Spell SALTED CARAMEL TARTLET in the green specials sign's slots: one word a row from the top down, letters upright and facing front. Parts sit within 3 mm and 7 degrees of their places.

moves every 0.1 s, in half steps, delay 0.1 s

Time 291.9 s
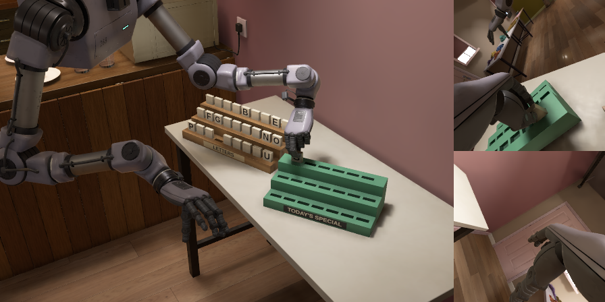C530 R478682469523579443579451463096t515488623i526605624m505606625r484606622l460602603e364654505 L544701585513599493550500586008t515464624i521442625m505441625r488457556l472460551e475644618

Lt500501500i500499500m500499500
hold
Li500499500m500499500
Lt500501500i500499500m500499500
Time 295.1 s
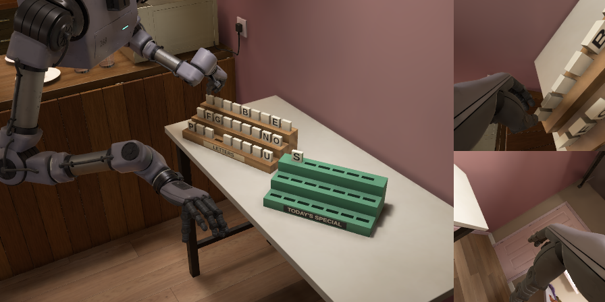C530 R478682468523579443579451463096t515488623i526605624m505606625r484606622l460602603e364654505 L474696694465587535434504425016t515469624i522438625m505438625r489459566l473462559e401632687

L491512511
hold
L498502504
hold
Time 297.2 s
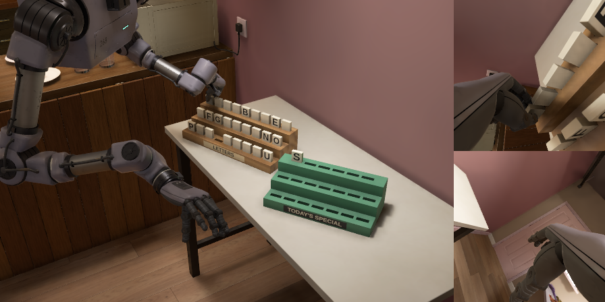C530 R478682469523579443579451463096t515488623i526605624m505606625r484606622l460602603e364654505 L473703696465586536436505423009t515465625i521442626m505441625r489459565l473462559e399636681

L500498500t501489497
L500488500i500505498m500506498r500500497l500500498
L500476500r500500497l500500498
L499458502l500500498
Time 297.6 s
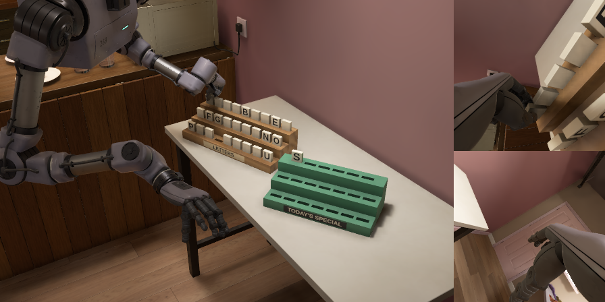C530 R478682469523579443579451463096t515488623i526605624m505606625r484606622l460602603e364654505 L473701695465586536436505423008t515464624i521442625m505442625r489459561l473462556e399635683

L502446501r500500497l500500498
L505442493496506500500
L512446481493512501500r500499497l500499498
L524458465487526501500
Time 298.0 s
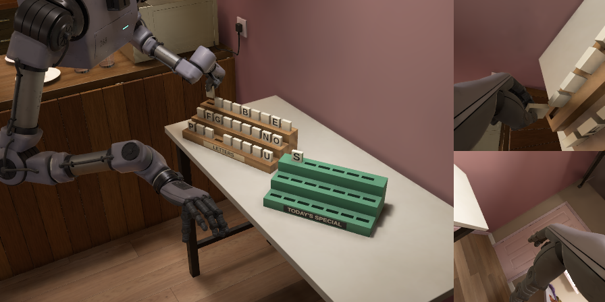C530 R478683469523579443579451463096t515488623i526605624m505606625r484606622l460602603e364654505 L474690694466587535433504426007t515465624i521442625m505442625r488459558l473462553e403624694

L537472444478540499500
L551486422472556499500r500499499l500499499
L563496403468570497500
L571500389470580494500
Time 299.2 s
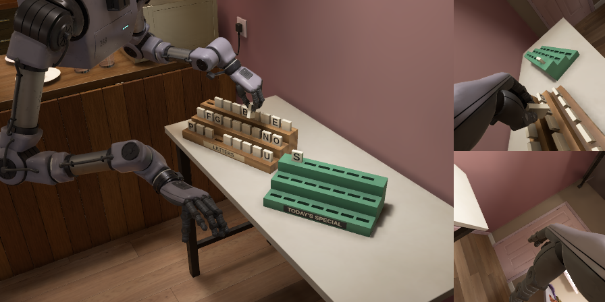C530 R478682469523579443579451463096t515488623i526605624m505606625r484606622l460602603e364654505 L516686633522597511431508572007t515465624i521442625m505442625r488458556l472461552e415644677

L575502386509586473500
L577502381514588471500
L576500383520586469500
L576500383525584467500
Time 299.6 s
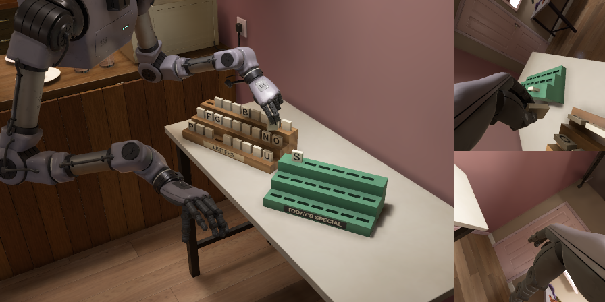C530 R478682469523579443579451463096t515488623i526605624m505606625r484606622l460602603e364654506 L532686609544590500486507599007t515465624i521442625m505442625r488458556l472461552e433656652

L575500386528580466500
L571502391532574466500
L562504405531562468500i500504499m500506497r500499499l500499499
L547514426526546474500
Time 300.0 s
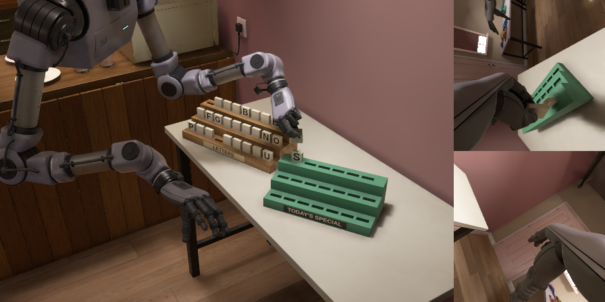C530 R478682468523579443579450463096t515488623i526605624m505606625r484606622l460602603e364654505 L547686587562578490536483592007t515465624i521442625m505442625r488457556l472460551e450657624

L534526445519534480500
L519538471512520488500
L507542488507508494500
L502538496
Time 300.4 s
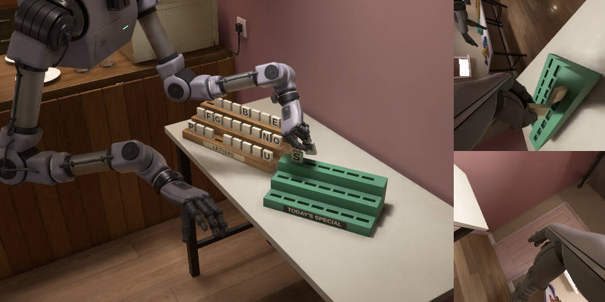C530 R478682469523579443579451463096t515488623i526605624m505606625r484606622l460602603e364654505 L552693579567573487548470582007t515465624i521441625m505443625r488457555l472460551e455654615

L500528500
L500518500500500500500
L499510502
L500504500
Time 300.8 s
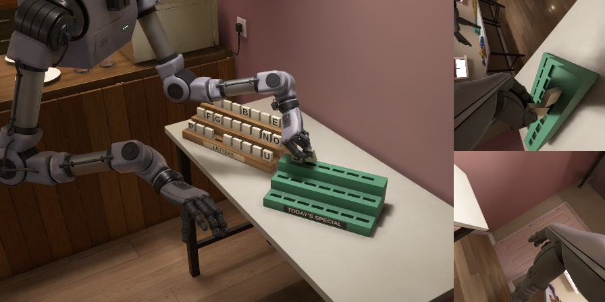C530 R478682469523579443579451463096t515488623i526605624m505606625r484606622l460602603e364654505 L552697578567573487548470582007t515465624i521441625m505443625r488457555l472460551e455654615

hold
hold
hold
L499508502501504498500
L497516503501506498500t499490497
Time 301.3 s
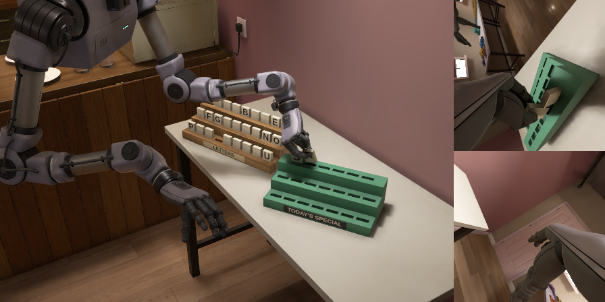C530 R478682469523579443579451463096t515488623i526605624m505606625r484606622l460602603e364654505 L552698579568572486549470582007t515465624i521441625m505443625r488457555l472460551e455654615

L495514502501506498500
L494506499498502499500
L494504499497500503500
L497504501497498507500
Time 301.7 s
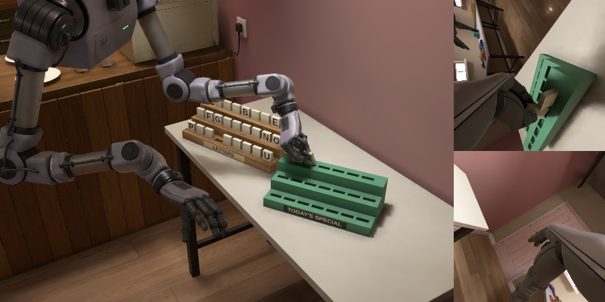C530 R478682469523579443579451463096t515488623i526605624m505606625r484606622l460602603e364654505 L551700579567572484551471581007t514465624i521442625m505442625r488457555l472460551e454655616

L507506505492498518500
L515508506488496528500
L520510509488496534500
L517510505491496531500t502490497
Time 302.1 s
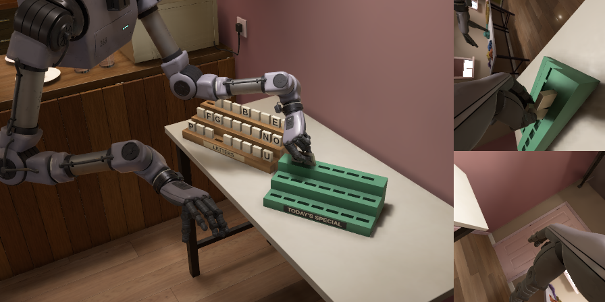C530 R478682469523579443579451463096t515488623i526605624m505606625r484606622l460602603e364654505 L553702580555581481552484584007t513465624i521442625m505442625r488457555l472460551e463652619

L511506505495498522500
L504502502
hold
hold
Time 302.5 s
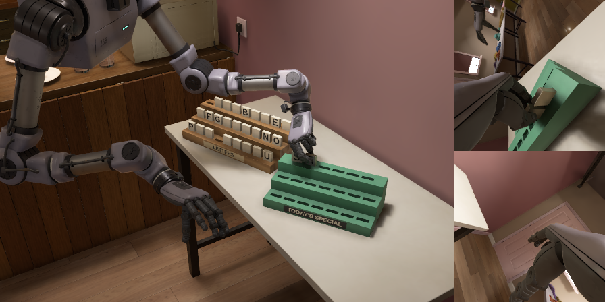C530 R478682469523579443579451463096t515488623i526605624m505606625r484606622l460602603e364654505 L554703580547586479553491585007t514465624i521442625m505443625r488457555l472460551e468649620

Lt501495499i500502500m500503499
Lt499500500i500501500m500501500
Lt500501500i500499500m500499500
hold
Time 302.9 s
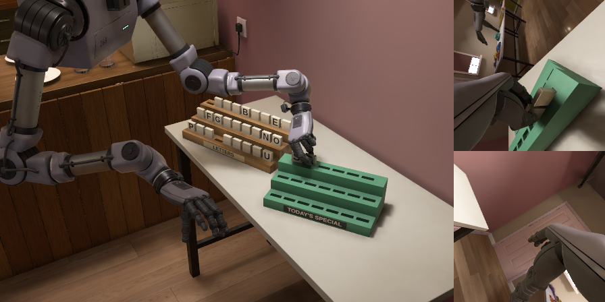C530 R478682469523579443579451463096t515488623i526605624m505606625r484606622l460602603e364654505 L554703580547586479553491584010t514466625i521441626m505442625r488457555l472460551e468649620

Lt500500499i500499500m500499500
Lt500501500i500498500m500498500
Lt500503500i500497500m500497500
hold
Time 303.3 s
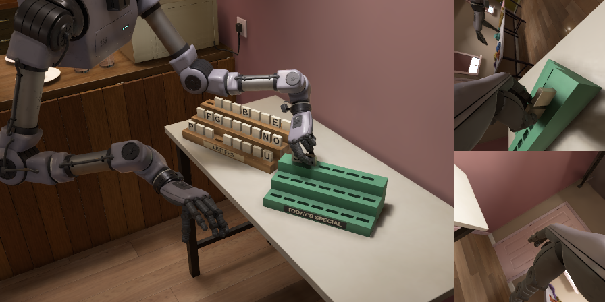C530 R478682469523579443579451463096t515488623i526605624m505606625r484606622l460602603e364654505 L554703580547586479553491584014t514468625i522439626m505439625r488457555l472460551e468649620

Li500499500r500502505l500501504
Lt501500500r500503506l501503505
L500494500r500502507l501502506
L497482501500498500500r500501505l500501504
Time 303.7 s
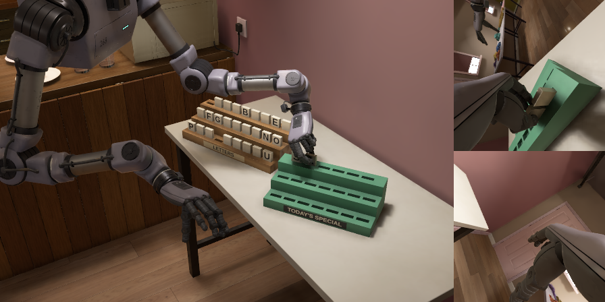C530 R478682469523579443579451463096t515488623i526605624m505606625r484606622l460602603e364654505 L554702580547586479553491584016t515469625i522437626m505438625r489459561l473462556e468649620

L494468508497492503500r500500504l500500503
L486456518493480510500l500500502
L477448534489464515500
L466450549486448522500
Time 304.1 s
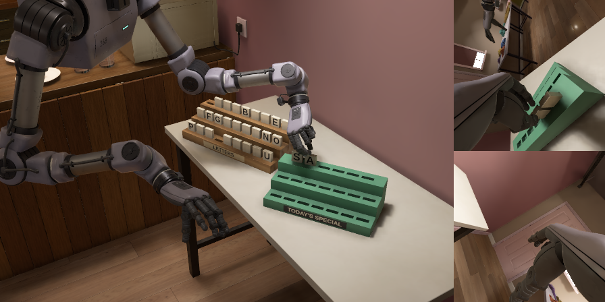C530 R478682469523579443579451463096t515488623i526605624m505606625r484606622l460602603e364654505 L551694583545588482541497591016t515469625i522437626m505438625r489459565l473462559e463652624

L454460563482432527500
L447476573481420529500
L443490578484410528500
L442498580486408527500
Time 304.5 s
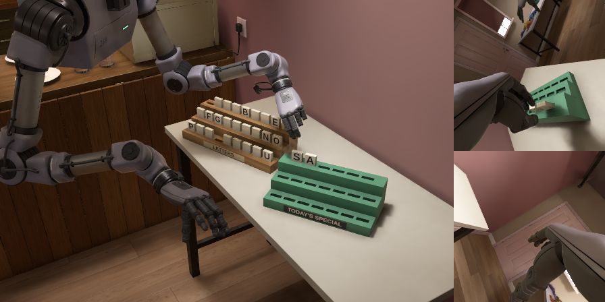C530 R478683469523579443579451463096t515488623i526605624m505606625r484606622l460602603e364654505 L541688598534594493488512599016t515469625i522437626m505438625r489459565l473462559e446657640

L439500581488404523500
L441500581491404520500
L442500580497402516500
L445500579501402513500
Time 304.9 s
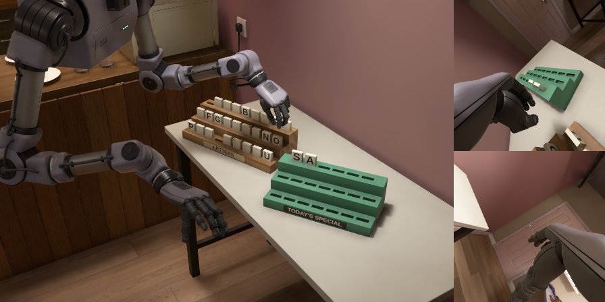C530 R478683469523579443579451463096t515488623i526605624m505606625r484606622l460602603e364654505 L528688615519598505427511568016t515469625i522437626m505438625r489459565l473462559e425658647

L442502580504400511500
L441502581509400508500
L442506580513402506500
L441512581517400501500
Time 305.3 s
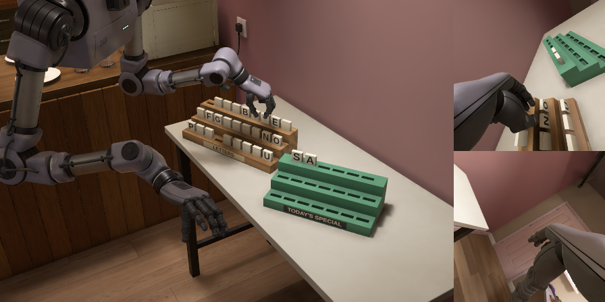C530 R478682469523579443579451463096t515488623i526605624m505606625r484606622l460602603e364654505 L516688632505598517400504505016t515469625i522437626m505438625r489459565l473462559e411658639

L441528581520402498500
L445544577523408497500
L450556570524414495500
L458558558524428495500
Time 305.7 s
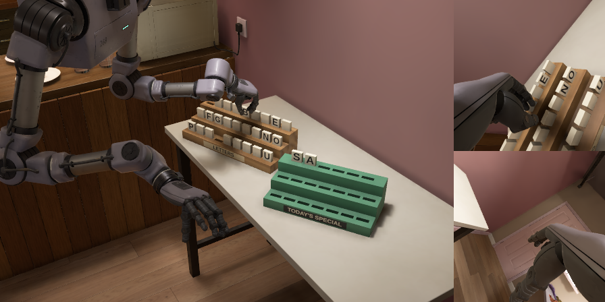C530 R478682469523579443579451463096t515488623i526605624m505606625r484606622l460602603e364654505 L504696648492595529418511444016t515469625i522437626m505438625r489459565l473462559e407658634

L469550541519448497500
L480540526512466498500
L488528517507480499500
L493518510504492500500
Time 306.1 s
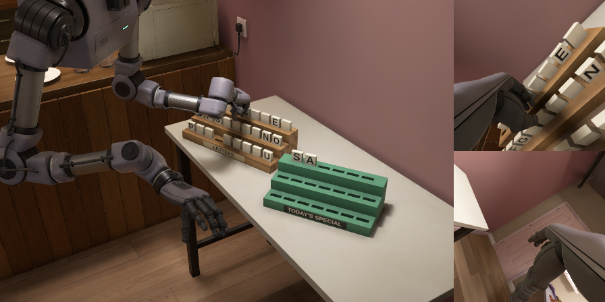C530 R478682469523579443579451463096t515488623i526605624m505606625r484606622l460602603e364654505 L499704655486593535436518425016t515469625i522437626m505438625r489459565l473462559e410659633

L496510505
hold
hold
hold
L500512500
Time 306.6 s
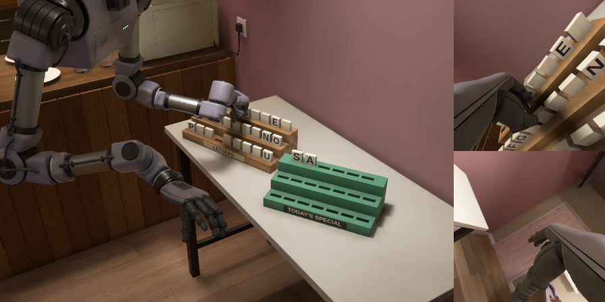C530 R478682469523579443579451463096t515488623i526605624m505606625r484606622l460602603e364654505 L498705655485592536437519425016t515469625i522437626m505438625r489459565l473462559e410659633

L498524499
L498528499
L498522499
L500514500
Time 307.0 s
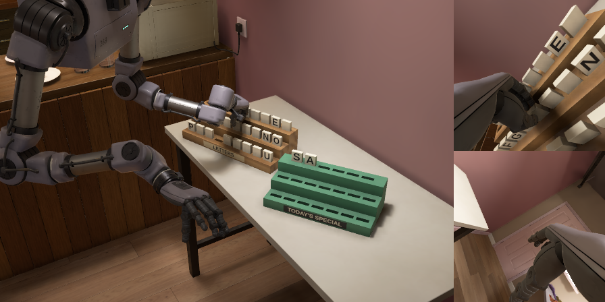C530 R478682469523579443579451463096t515488623i526605624m505606625r484606622l460602603e364654505 L498710655485592536437519425016t515469625i522437626m505438625r489459565l473462559e410659633

hold
hold
hold
Lt500496500i500504500m500504500
Lt500494500i499506500m500505500
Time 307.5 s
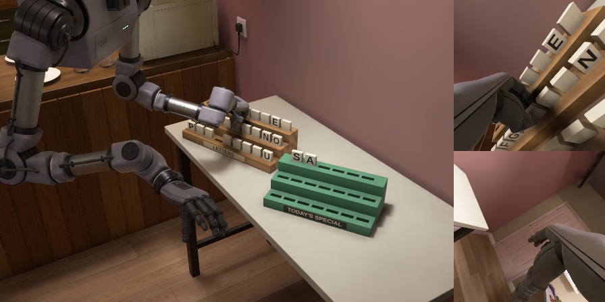C530 R478682469523579443579451463096t515488623i526605624m505606625r484606622l460602603e364654505 L498711655485592536437519425016t515469625i522438626m505438625r489459565l473462559e410659633

Li499506500m500505500
Lt500499500i499506500m500501500
Lt501495499i500503499m500502499
Lt501490497i500504498m500504498r500500498l500500498
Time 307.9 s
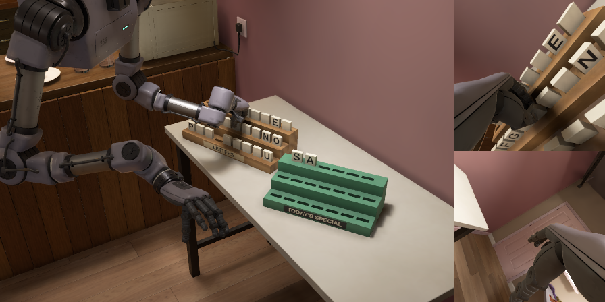C530 R478682469523579443579451463096t515488623i526605624m505606625r484606622l460602603e364654505 L498711655485592536437519425009t515467625i521443627m505441626r489459565l473462559e410659633

Lt501487496i500504498m500505498r500500497
Li500505498r500500497l500500497
L500494500i499507498m500506498r500500497
L500482500r500500497l500500498
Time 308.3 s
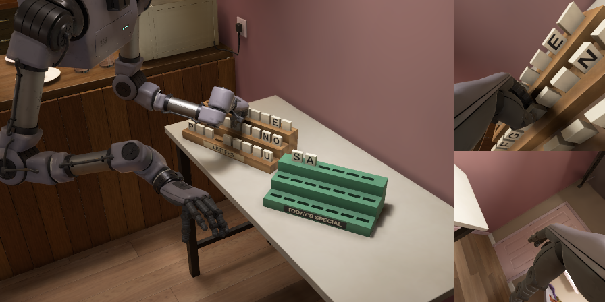C530 R478682469523579443579451463096t515488623i526605624m505606625r484606622l460602603e364654505 L498711655485592536437519425008t515465625i521442626m505442626r489459562l473462556e410659633

L501464498l500500498
L502446496500502500500r500499497l500500498
L508432491497510501500
L515422480492522503500r500499497l500499498
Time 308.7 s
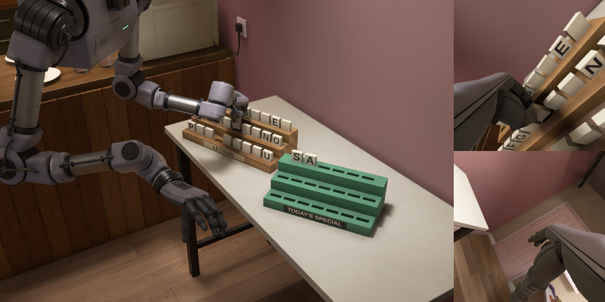C530 R478682469523579443579451463096t515488623i526605624m505606625r484606622l460602603e364654505 L498702655486592536436519425007t515465625i521443626m505442626r488459559l473462554e409659633

L528418466489538504500
L536426450487552505500
L546438437484566506500r500499499l500499499
L554456430484578506500
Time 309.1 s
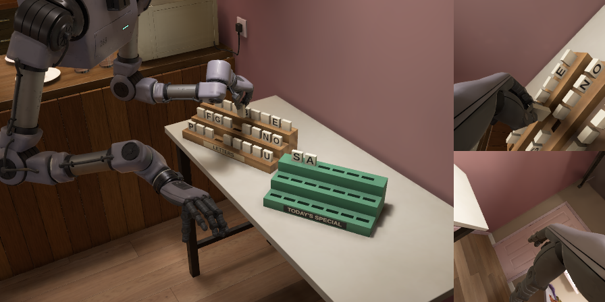C530 R478682469523579443579451463096t515488623i526605624m505606625r484606622l460602603e364654505 L505686647493595531416511446007t515465625i521443626m505442626r488458556l473461552e409659630

L561472424485586504500
L560488421488588502500
L561496419491588501500
L561502419492590499500
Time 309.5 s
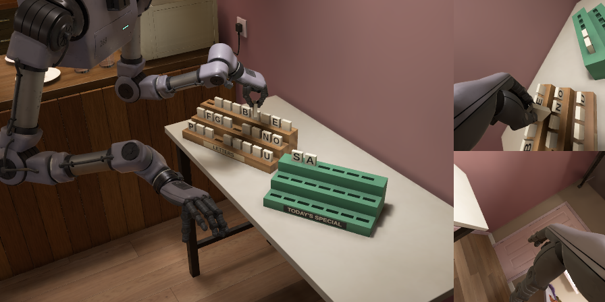C530 R478682469523579443579451463096t515488623i526605624m505606625r484606622l460602603e364654505 L517682630506597523400505503007t515465625i521443626m505442626r488457556l472461552e415660631

L562502422495590496500
L562502420499590493500
L561502419501590492500
L561502419504588491500
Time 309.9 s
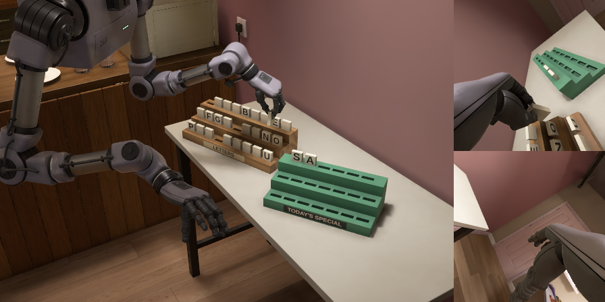C530 R478682469523579443579451463096t515488623i526605624m505606625r484606622l460602603e364654505 L530681614521597514421508561007t515465625i521443626m505442626r488457556l472461552e429660635

L562502422509588489500
L562502422513588486500
L562504420515588485500
L562504420519586482500
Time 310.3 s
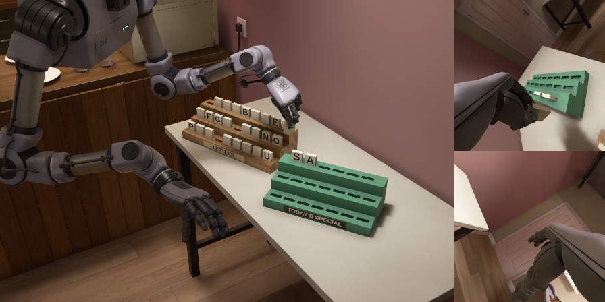C530 R478682469523579443579451463096t515488623i526605624m505606625r484606622l460602603e364654505 L543681597535594504473506596007t515465625i521443626m505442626r488457556l472461552e449657630

L561504419521584481500
L557506422524580480500
L548516434522568479500
L538532447519554482500
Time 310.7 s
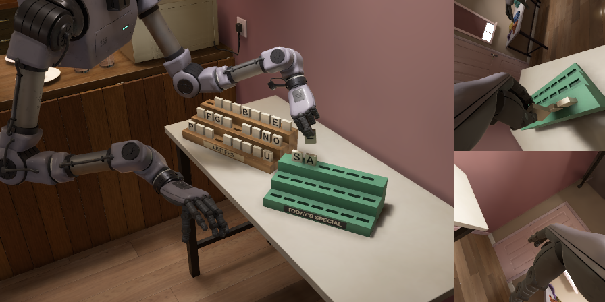C530 R478682469523579443579450463096t515488623i526605624m505606625r484606622l460602603e364654505 L556682580547588494529491595007t515465625i521443626m505442626r488457556l472461552e467649615

L526546463514538487500
L518550479510522491500
L508544491506510496500
L502536496
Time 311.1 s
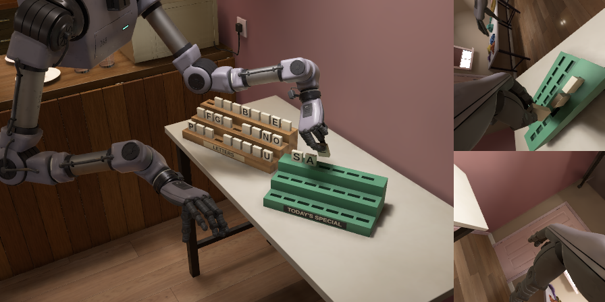C530 R478682469523579443579451463096t515488623i526605624m505606625r484606622l460602603e364654505 L561691573552585490550479584007t515465625i521443626m505442626r488457556l472461552e473644609

L500524500
L499516502
L500508500
hold
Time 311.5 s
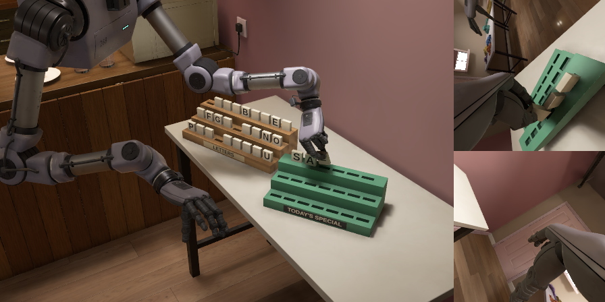C530 R478682469523579443579451463096t515488623i526605624m505606625r484606622l460602603e364654505 L562696573552585490551479584007t515465625i521443626m505442626r488457556l472461552e473644609

L500500500
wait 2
L500508500497500497500
L497516501495500496500
L494516499
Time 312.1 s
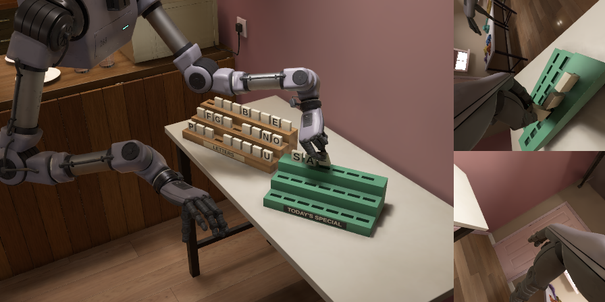C530 R478682468523579443579451463096t515488623i526605624m505606625r484606622l460602603e364654505 L562697573553584489550479584007t515465625i521443626m505442626r488457556l472461552e472645610

L494506498
L494502498497498503500
L497504501495498507500t502488496m500506497l500499499
L506508507492498518500
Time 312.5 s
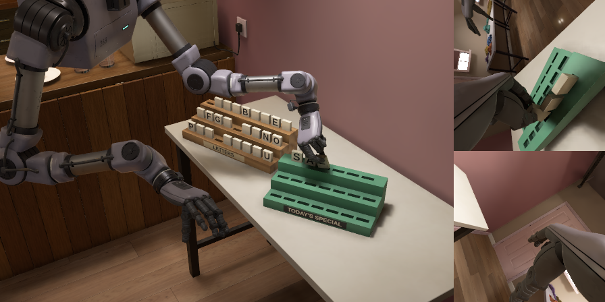C530 R478682468523579443579451463096t515488623i526605624m505606625r484606622l460602603e364654505 L560699573553584488550481585007t514465625i521443626m505442626r488457556l472460552e472645611

L517510507490496528500
L523510508488496532500
L518510508491496531500
L511506505493498521500
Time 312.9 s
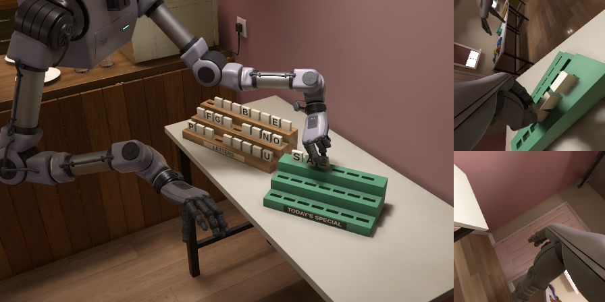C530 R478682469523579443579451463096t515488623i526605624m505606625r484606622l460602603e364654505 L563701574537591483550496587007t515465625i521443626m505443625r488457556l472460551e485634613

hold
L498502499499500502500
hold
hold
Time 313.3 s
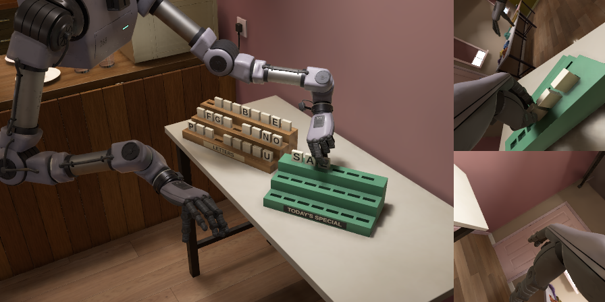C530 R478683469523579443579451463096t515488623i526605624m505606625r484606622l460602603e364654505 L564702574531593481549501587007t515465625i521443626m505443625r488457556l472460551e489631613

Lt502491497i500505498m500504498
Lt501497499i500502499m500501499
L500498500t500501500i500499500m500499500
hold
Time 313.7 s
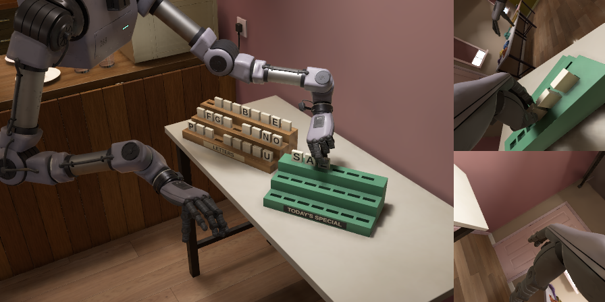C530 R478682469523579443579451463096t515488623i526605624m505606625r484606622l460602603e364654505 L564702574531593481549501587009t515466625i521443626m505442625r488457556l472460551e488631613

Li500499500m500499500
Lt500501500i500499500m500499500
Lt500503500i500497500m500497500
Lt500504500i500496500m500496500
